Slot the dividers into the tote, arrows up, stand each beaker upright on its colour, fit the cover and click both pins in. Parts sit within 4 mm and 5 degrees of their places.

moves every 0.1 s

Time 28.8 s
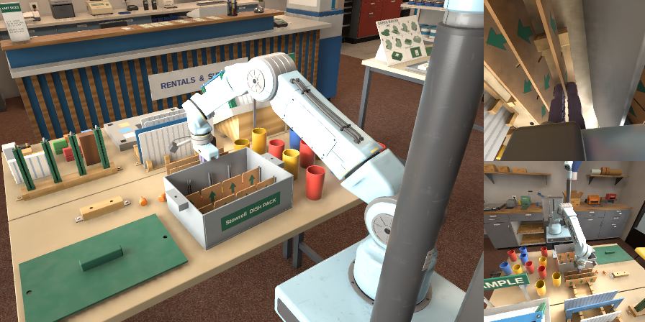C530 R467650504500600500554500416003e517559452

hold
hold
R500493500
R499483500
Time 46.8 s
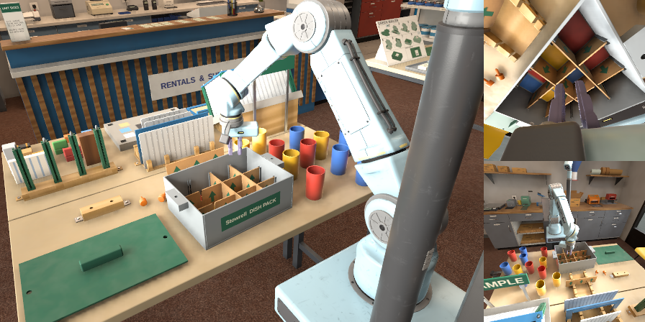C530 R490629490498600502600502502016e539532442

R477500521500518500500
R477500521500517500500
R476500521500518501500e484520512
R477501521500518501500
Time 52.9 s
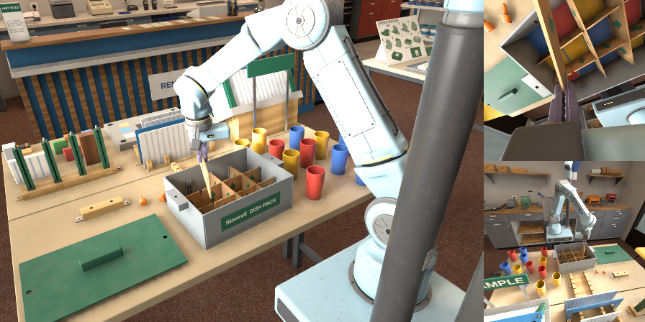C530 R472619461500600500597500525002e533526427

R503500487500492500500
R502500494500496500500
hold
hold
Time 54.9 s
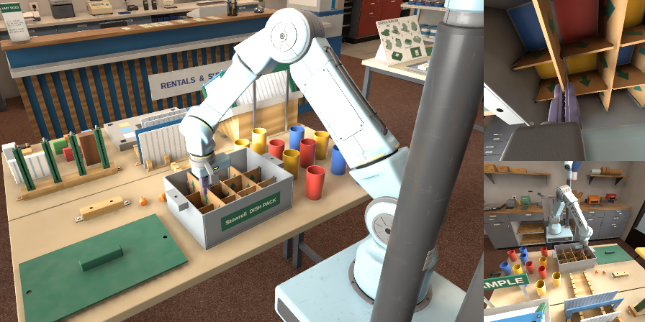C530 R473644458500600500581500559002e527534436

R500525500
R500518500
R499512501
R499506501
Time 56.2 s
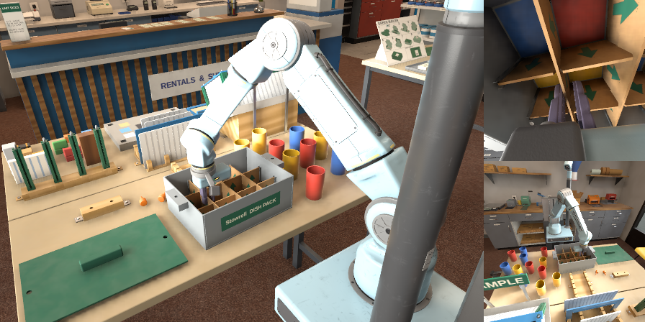C530 R473651458500600500581500559013e523539438

R499482499
R499467500
R501458504
R507465519
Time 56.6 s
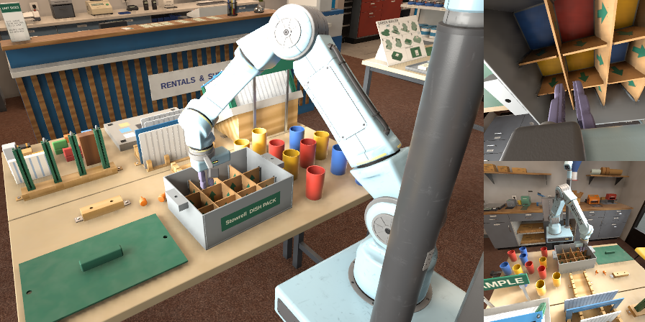C530 R473636459500600500581500559013e529532434

R511478536500500500503
R514490547
R515497550
R515500552
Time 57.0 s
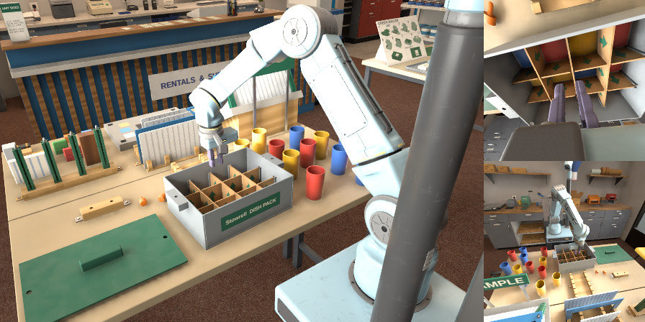C530 R478632477500600500581500559016e534534441

R515501552
R515501550
R515501551500500500504
R516501552
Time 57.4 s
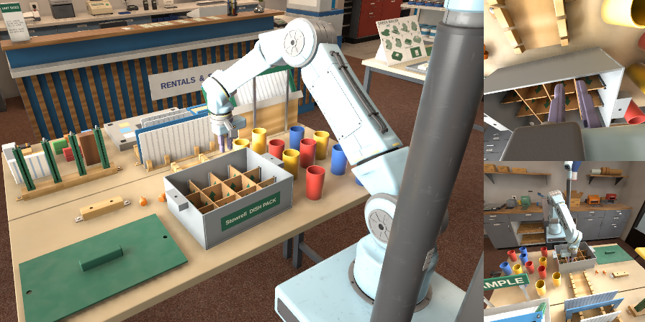C530 R485632503500600500581500559020e537541452

R516503551e507525527
R514506548e505529527
R513509546
R510509534
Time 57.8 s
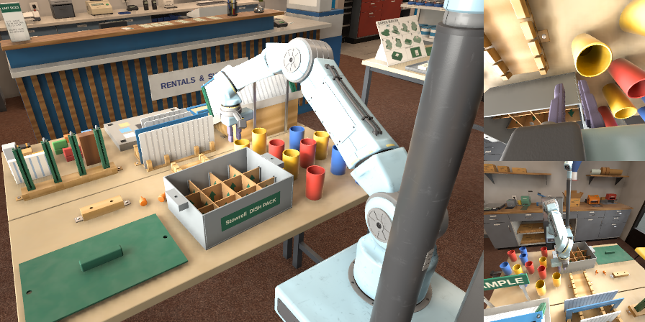C530 R491635524500600500581500559020e539554463

R506506521
R503503510
hold
hold
hold
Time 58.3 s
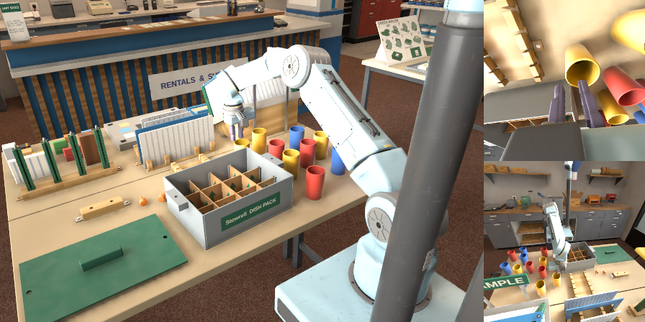C530 R492636528500600500581500559020e539558466

hold
hold
R499500500
hold
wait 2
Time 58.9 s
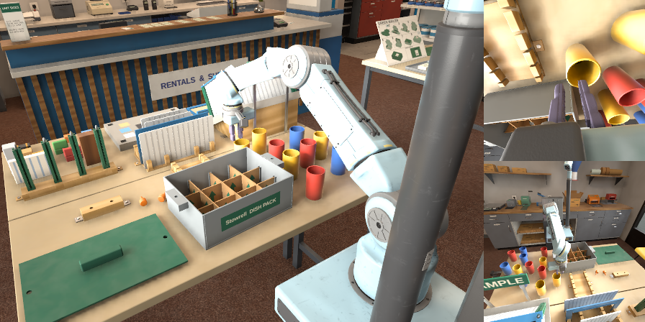C530 R492636528500600500581500559020e539558466

R500506500
R500513501
R500518501
R500519501
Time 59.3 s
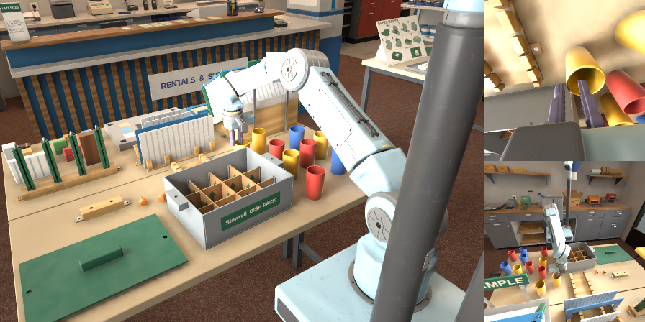C530 R492642528500600500581500559020e538561467

R501517501
R502512502
R502506501
hold
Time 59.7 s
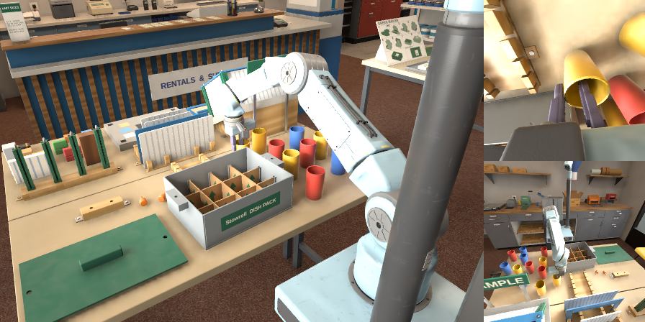C530 R492647529500600500581500559020e538563469

hold
R500500500500499500480
hold
hold
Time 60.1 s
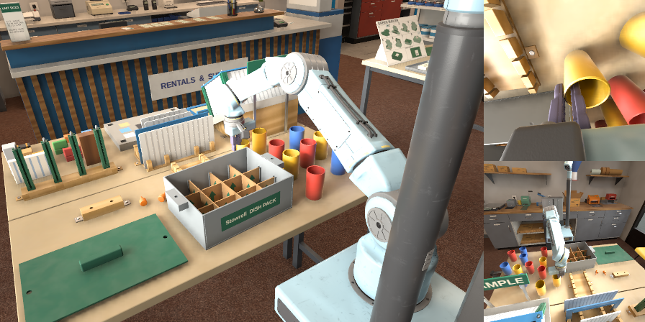C530 R492647529500600500581500559005e538563469

hold
hold
hold
hold
hold
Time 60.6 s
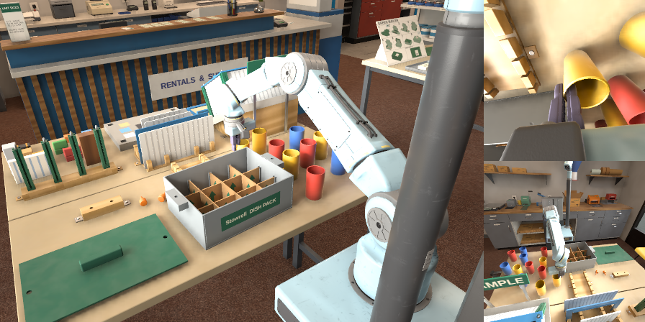C530 R492647529500600500581500559004e538563469

R500492500
R500483500
R500470500
R500459500
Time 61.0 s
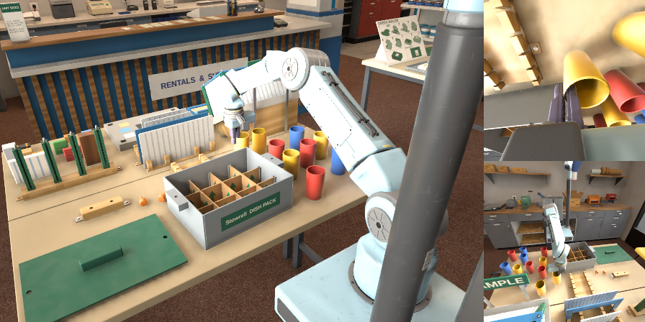C530 R492640529500600500581500559004e539560467

R500451500
R500450498
R503454489
R508462478
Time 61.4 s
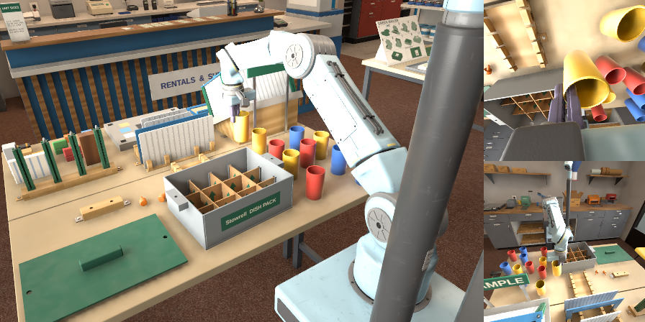C530 R493617525500600500581500559004e540551462

R513477467
R515493459e521462474
R516500455
R517501452
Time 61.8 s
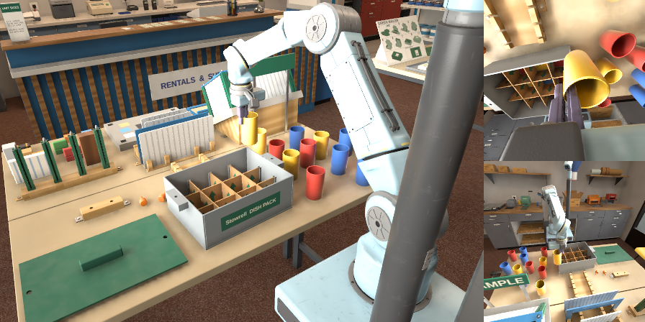C530 R499613510500600500581500559004e549534450

R517501451
R518501451
R518500452
R518500451
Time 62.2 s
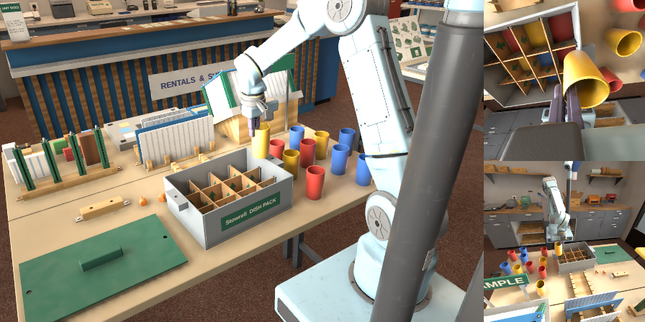C530 R507614488499600500581500559004e555522436

R517501452
R516501454
R512500465
R508500476
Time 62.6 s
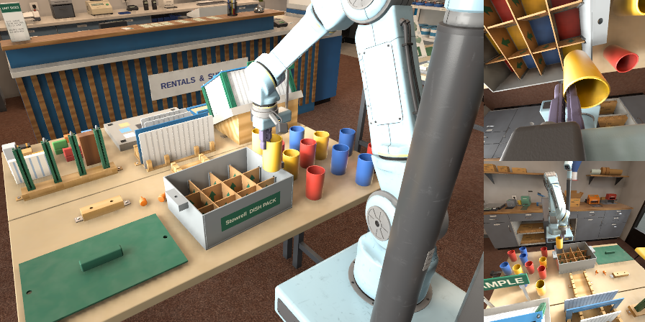C530 R515614468500600500581500559004e560514422

R504500489
R501500497
hold
hold
R500506500500501499500
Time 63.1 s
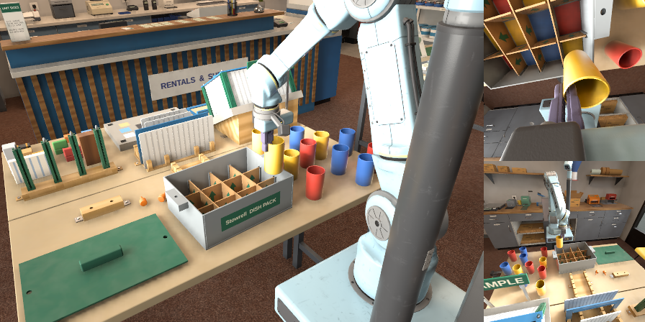C530 R515614466500600500580500559004e561513420

R501514500
R501524500
R501531500
R500535500
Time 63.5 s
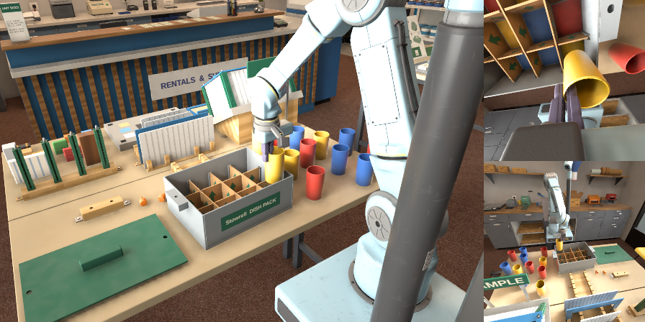C530 R516622466500600500581500559004e558516425

R500536500
R500534500
R500531501
R500524500
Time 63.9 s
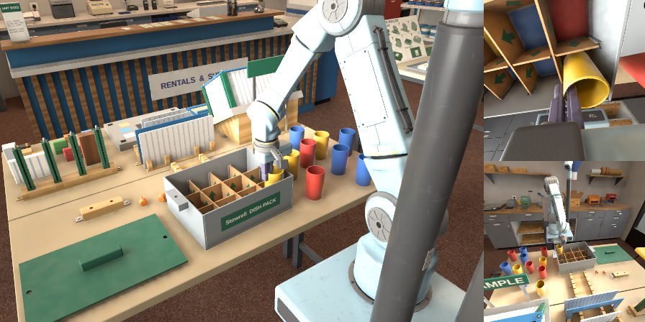C530 R516639466500600500581500559004e552522435

R501516500
R500510500
R500507500
R500503500500500499500
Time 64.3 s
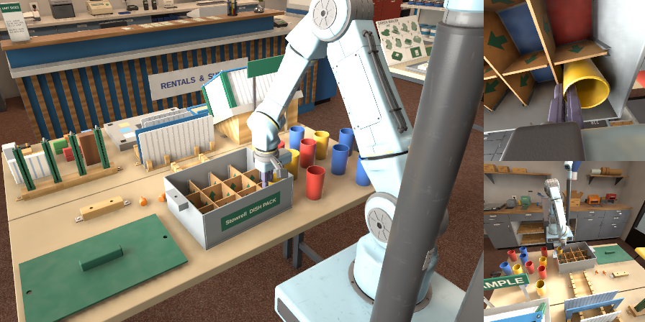C530 R516645466500600500581500559004e549525438

hold
hold
hold
R500501500500500500510
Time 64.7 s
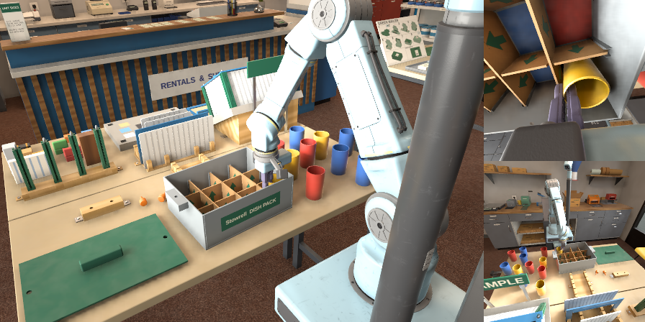C530 R516645466501600500581499559004e549525438

R500501500500500500508
hold
hold
hold
hold
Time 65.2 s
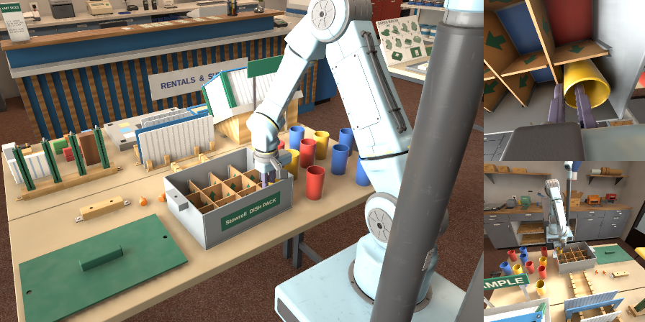C530 R516645466501600500581499559014e549525438

R500493500e506497497
R500485500e510493493
R501473500
R504466501500500500503
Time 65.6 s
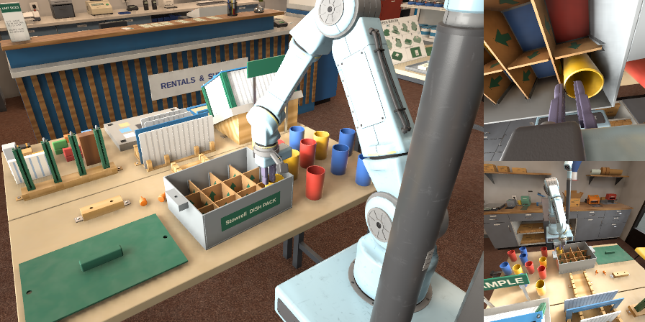C530 R516639466501600500581499559014e553522434

R520475506
R536489511500500501504
R544499514
R545504514
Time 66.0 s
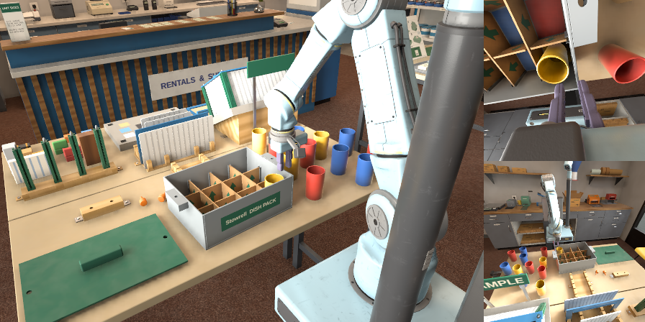C530 R529632471500600500581500559020e563518431

R543508514
R539510513
R528509509
R517506506
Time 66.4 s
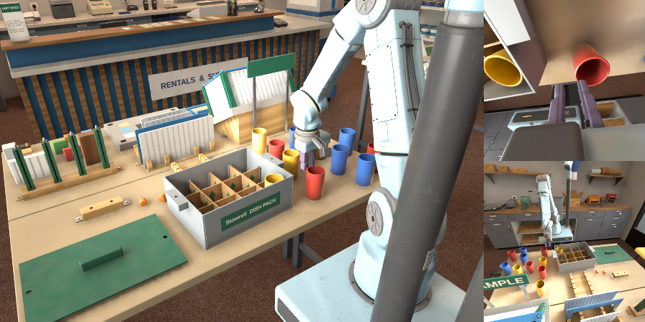C530 R544635476500600500581500559020e570519434

R508503503
hold
R500500500
hold
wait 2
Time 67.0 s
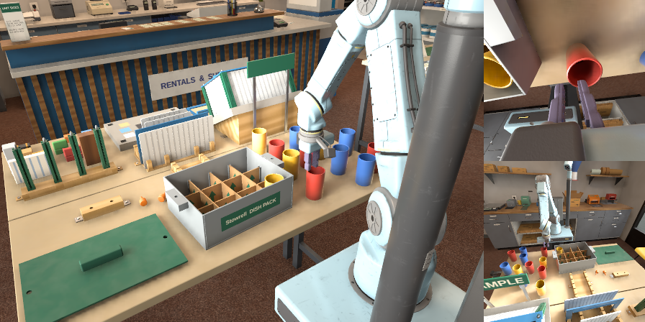C530 R547636477500600500581500559020e570519435

R500506501
R500512502
R501517502
R501518502
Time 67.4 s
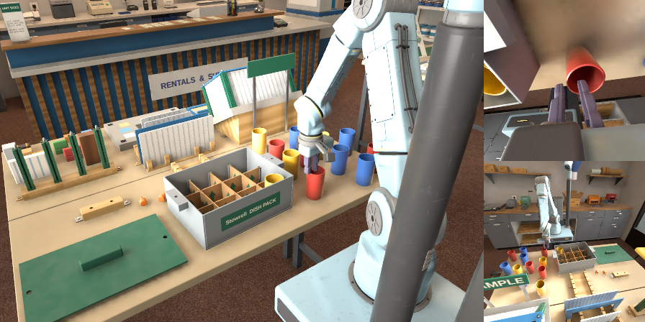C530 R547641478500600500581500559020e569521439

R502516502
R502511502
R501505500
R500502500
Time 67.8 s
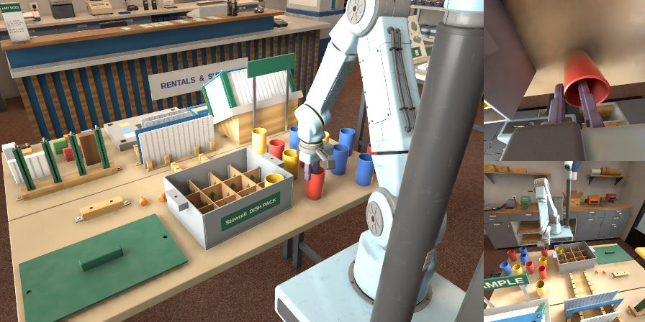C530 R548646478500600500581500559020e568524443

hold
R500500500500499500481
R500499500
R500499500500500500500
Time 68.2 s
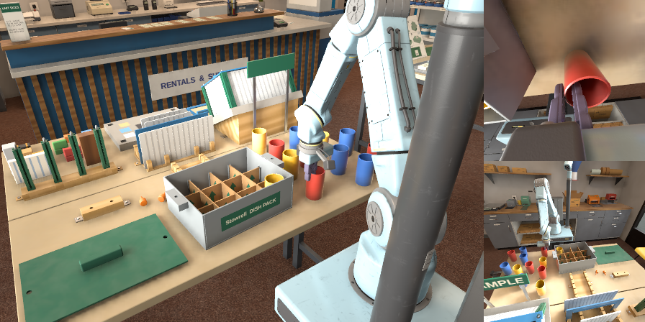C530 R548646478500600500580500559005e568524443

hold
R500500500
hold
hold
hold
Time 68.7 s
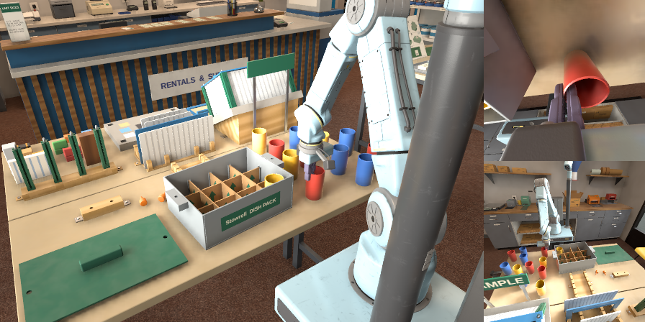C530 R548646478500600500581500559004e568524443

R500493500
R500484500
R500470500
R500459500
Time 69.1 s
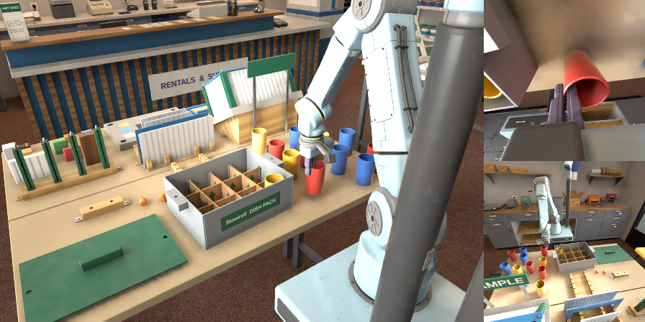C530 R548639479500600500581500559004e570521437

R500452499
R498450500
R488455501
R476463502
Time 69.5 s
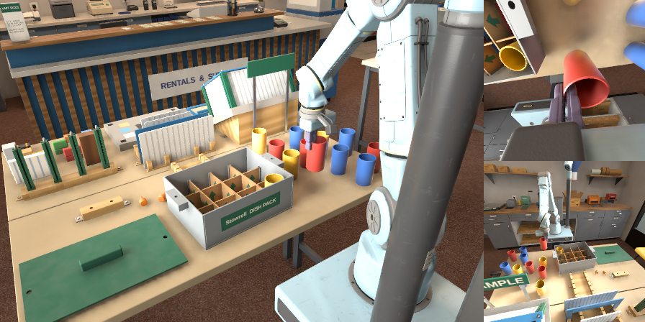C530 R547620479500600500581499559004e572513423

R462478503
R453494504e488506514
R448502505
R448502505
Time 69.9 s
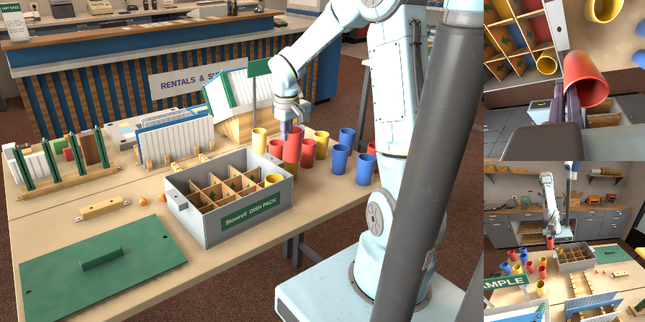C530 R530613480501600500581500559004e567515426

R449502504
R454502504
R465501503
R478500501
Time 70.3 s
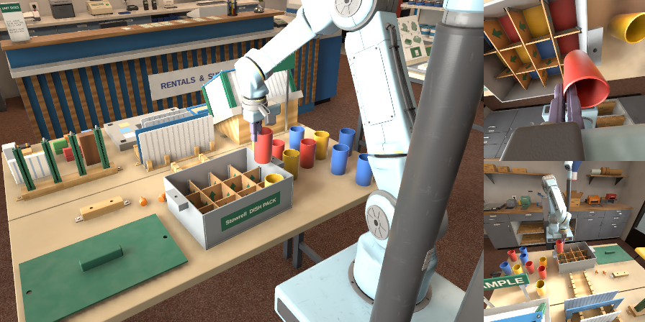C530 R507614481500600500581500559004e557520433

R490500501
hold
hold
hold
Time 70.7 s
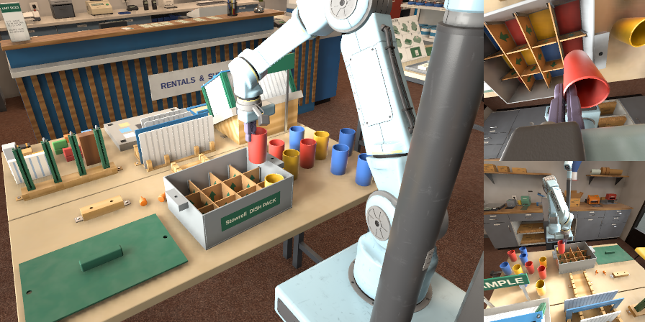C530 R505614481500600500581500559004e556521434

hold
R501506500
R501514501
R501524501
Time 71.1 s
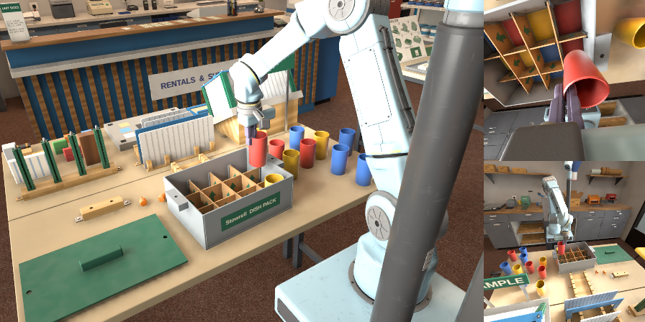C530 R505618481500600500581500559004e556521435

R501532501
R500535501
R500536501
R501535500
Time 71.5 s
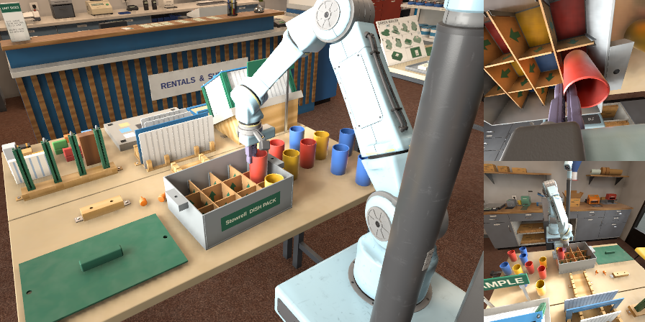C530 R505634482500600500581500559004e552527442

R500532500
R500524500
R500516500
R500510500
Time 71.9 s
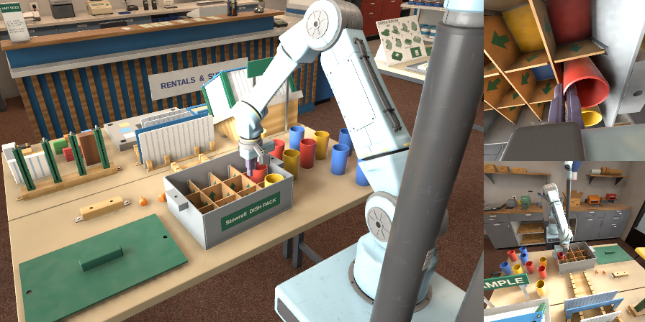C530 R505644482500600500581500559004e548532447

R500507500
hold
hold
R500501500500500500510
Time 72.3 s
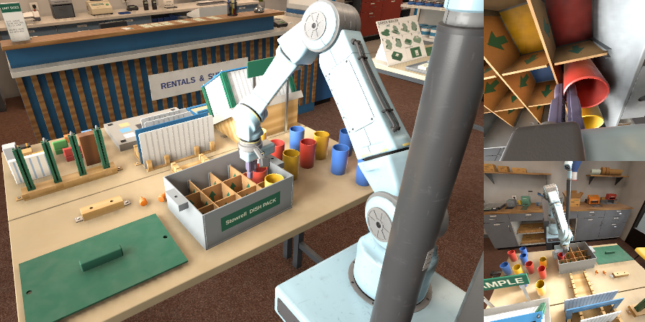C530 R505645482500600500581500559004e547533447

R500501500500500500508
hold
hold
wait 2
R500493499
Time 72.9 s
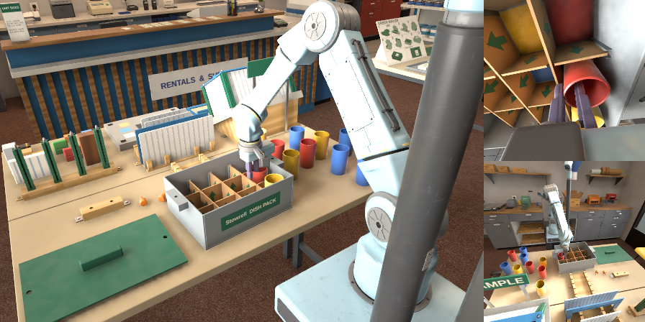C530 R505645482500600500581500559014e547533448

R500484499
R502471501
R506465506500500500503
R519475516
